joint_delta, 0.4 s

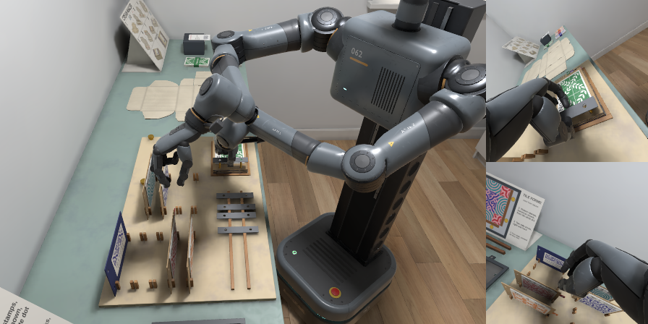R joints 65 47 -62 101 40 -84 104, 680 -95 251, 16 23 -96, 83 -56 1, 13, tips 17 32 124, 25 62 125, 6 62 125, -13 40 67. L joints 60 1 -69 76 79 -60 -39, 406 -260 64, -1 -2 -100, 40 92 -2, 8, tips 17 -29 108, 25 -61 109, 6 -45 64, -14 -42 56. Torso joints 637. Base. Camera 924 459 814, -48 -59 -65, -80 60 3

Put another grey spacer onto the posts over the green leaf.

Rt500500500i499499499m500499500r500500500 L493496493491493510493492t500495498i499505498m500500500r500500500 B500500500
